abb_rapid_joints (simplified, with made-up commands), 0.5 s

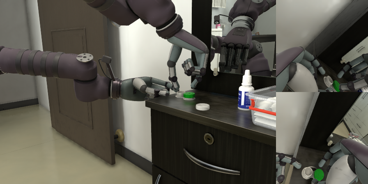R joints -9 27 -21 86 -41 32 59, 711 -420 662, 10 9 -99, 75 -66 2, 17, tips 15 18 139, 15 66 141, 7 35 80, -9 32 70, -22 31 62. L joints -8 82 55 59 -8 -3 21, 720 -370 635, -8 -99 -12, -100 8 0, 20, tips 15 -16 139, 15 -68 140, 7 -35 80, -9 -32 70, -22 -32 63. Torso joints 111. Camera 92 -680 789, 81 54 -21, 55 -84 -4
T_ROB_R: MoveAbsJ [-8.7,27.3,-21.4,86.5,-41.4,32.4,59.2], v10, fine, tool0;
T_ROB_R: g_MoveTo 17.5;
T_ROB_R: Set_thumb [15.1,17.9,139.2];
T_ROB_R: Set_index [15.2,66.0,140.5];
T_ROB_R: Set_middle [6.5,34.7,79.9];
T_ROB_R: Set_ring [-8.9,32.0,69.9];
T_ROB_R: Set_little [-22.1,31.4,62.2];
T_ROB_L: MoveAbsJ [-7.9,81.6,54.9,58.5,-7.8,-3.4,20.8], v10, fine, tool0;
T_ROB_L: g_MoveTo 20.0;
T_ROB_L: Set_thumb [15.2,-16.4,139.3];
T_ROB_L: Set_index [15.2,-67.6,140.3];
T_ROB_L: Set_middle [6.8,-35.3,80.2];
T_ROB_L: Set_ring [-9.0,-31.9,70.5];
T_ROB_L: Set_little [-22.3,-31.9,62.6];
Set_torso [110.7];

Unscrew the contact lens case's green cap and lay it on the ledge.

T_ROB_R: MoveAbsJ [-14.1,28.6,-28.7,88.1,-45.9,32.9,71.4], v60, fine, tool0;
T_ROB_R: g_MoveTo 17.7;
T_ROB_R: Set_thumb [15.2,17.6,139.2];
T_ROB_R: Set_middle [6.6,34.7,79.2];
T_ROB_R: Set_ring [-9.0,32.4,69.7];
T_ROB_R: Set_little [-22.1,31.4,62.3];
T_ROB_L: g_MoveTo 20.2;
T_ROB_L: Set_thumb [15.3,-15.9,139.2];
T_ROB_L: Set_index [15.2,-67.7,140.3];
T_ROB_L: Set_middle [7.0,-35.1,80.0];
T_ROB_L: Set_ring [-9.0,-31.9,70.6];
T_ROB_L: Set_little [-21.9,-31.8,62.5];
